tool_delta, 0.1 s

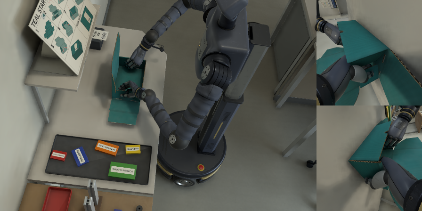R -14 1499 1258, -56 81 17, -14 11 -98, 4, tips 15 36 124, 21 55 125, 4 56 124, -13 56 121, -28 54 109. L -51 1496 1042, -82 58 1, -11 -14 -98, 0, tips 16 -38 124, 21 -52 126, 4 -48 124, -12 -43 120, -27 -47 109. Base. Camera 1531, 8 83 55, 99 -10 0

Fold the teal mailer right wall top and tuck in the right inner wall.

R497502498497500500496t504536480i498480490m500493496r501496499l501498499 L505499504499500501501t496467482i497528484m500503498r500501499l500500500 B500500500
